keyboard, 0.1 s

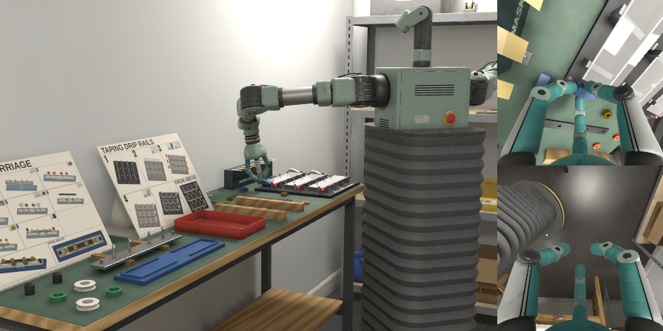R 759 387 2721, 2 100 -6, 86 2 51, 37, tips 0 -27 146, 23 14 147, -23 13 146. L 45 467 2563, 19 98 7, 82 -19 54, 15, tips 0 16 145, 12 -7 145, -14 -8 146. Base. Camera 505, 0 16 99, 100 0 0

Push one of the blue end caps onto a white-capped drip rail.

L> d1 f1 w2 k1 x15
